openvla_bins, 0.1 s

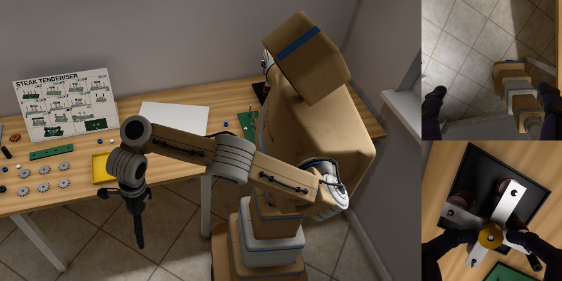R 360 -324 1850, -1 64 77, 64 59 -49, 36, tips 0 -27 130, 0 26 131. L -180 202 928, -1 64 77, -8 -77 63, 126, tips 0 75 146, 0 -74 147. Base. Camera 1336, 1 -64 -77

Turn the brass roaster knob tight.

128 128 128 129 99 93 73 128 128 128 128 128 128 128 128 128 128 128 128 255 128 128 128 128 128 128 128 128 128
